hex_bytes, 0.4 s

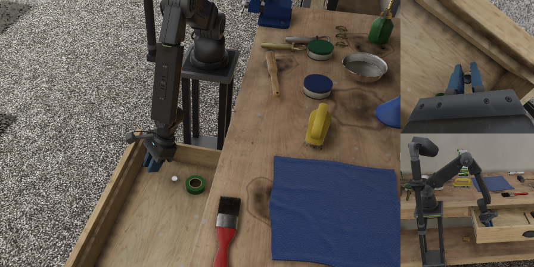R -149 951 859, -37 90 -22, -52 -1 86, 16. Camera 1009, 0 69 73, 100 0 0

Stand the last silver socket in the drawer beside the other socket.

76F7F992D81581080DFFE
